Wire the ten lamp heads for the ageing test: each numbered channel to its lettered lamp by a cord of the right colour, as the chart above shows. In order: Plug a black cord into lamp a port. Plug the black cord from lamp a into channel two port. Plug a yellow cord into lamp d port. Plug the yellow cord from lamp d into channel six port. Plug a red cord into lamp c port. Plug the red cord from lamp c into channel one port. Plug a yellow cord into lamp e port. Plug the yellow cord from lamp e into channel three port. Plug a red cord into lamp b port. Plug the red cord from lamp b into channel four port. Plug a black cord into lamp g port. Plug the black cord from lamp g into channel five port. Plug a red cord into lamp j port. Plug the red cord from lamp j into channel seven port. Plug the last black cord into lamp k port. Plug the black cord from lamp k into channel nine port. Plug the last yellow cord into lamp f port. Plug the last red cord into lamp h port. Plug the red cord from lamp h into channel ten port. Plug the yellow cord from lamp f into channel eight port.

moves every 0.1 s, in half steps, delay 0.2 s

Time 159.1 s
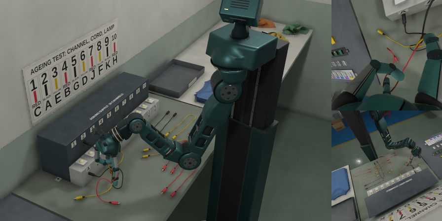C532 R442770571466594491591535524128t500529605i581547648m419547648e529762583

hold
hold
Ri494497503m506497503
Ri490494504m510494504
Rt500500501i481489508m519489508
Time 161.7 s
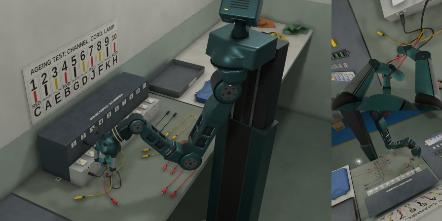C532 R442770571466594491591535522054t500529605i533519653m466519653e530762582

hold
hold
hold
hold
R498482499501496496500
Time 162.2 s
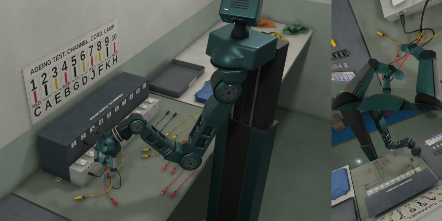C532 R442770571466594491591535522064t500530606i540523653m460523653e530762582

R497464498503492492500
R492448497504490491500
R491444498503490490500
R491446498503490490500
R494456498502490491500
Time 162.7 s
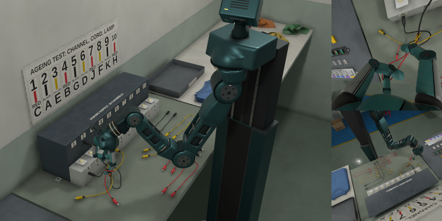C532 R441763570471595492591530528064t500530606i540523653m460523653e523760582

R497474498502494494500
hold
R501498498
hold
hold
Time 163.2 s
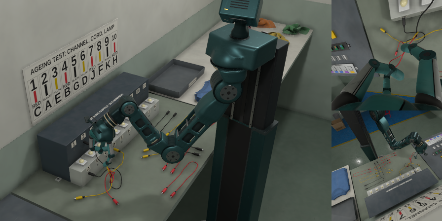C532 R440755570476597492591525533064t500529607i540523653m460523653e513754582

hold
hold
hold
hold
Ri497498500m503498500
